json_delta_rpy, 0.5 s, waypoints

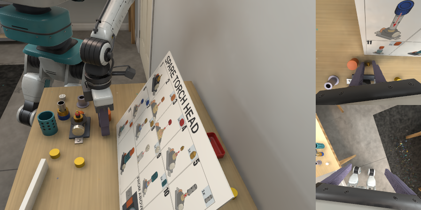R 439 -30 279, 0 0 -100, 0 -100 0, 128. L 419 533 15, 0 0 -100, 78 62 0, 30. Base. Camera 880 829 547, -75 -21 -63, -32 95 6

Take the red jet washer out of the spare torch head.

{"right": {"position": {"x": 0.0, "y": -0.1, "z": 0.0}}, "left": {"position": {"x": 1.3, "y": -1.8, "z": 49.1}}, "base": {"forward": 0.0, "left": -0.1, "turn_left": 0.0}}
